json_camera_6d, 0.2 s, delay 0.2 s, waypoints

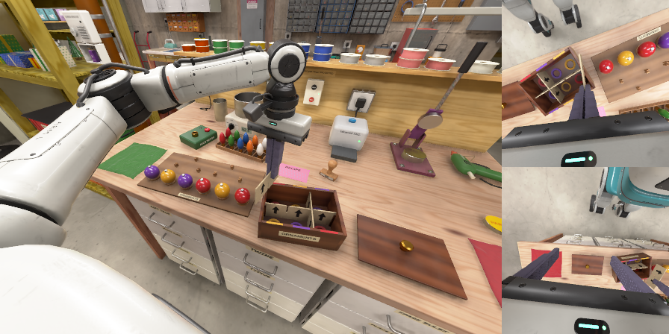R 337 82 113, 0 76 64, -88 -30 36, 128. L 57 14 478, -1 76 65, -83 -36 42, 2. Base. Camera 466, 0 -76 -64
{"right": {"position": [0.337, 0.082, 0.113], "rotation": [-0.467, 0.570, -0.676, -0.884, -0.301, 0.358], "gripper": 0.128}, "left": {"position": [0.057, 0.014, 0.478], "rotation": [-0.553, 0.536, -0.638, -0.833, -0.361, 0.418], "gripper": 0.002}, "base": [0.000, 0.000, 0.000]}

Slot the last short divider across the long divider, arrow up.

{"right": {"position": [0.337, 0.082, 0.113], "rotation": [-0.467, 0.570, -0.676, -0.884, -0.301, 0.357], "gripper": 0.128}, "left": {"position": [0.107, 0.041, 0.464], "rotation": [-0.414, 0.588, -0.695, -0.910, -0.269, 0.315], "gripper": 0.000}, "base": [-0.001, 0.000, 0.000]}
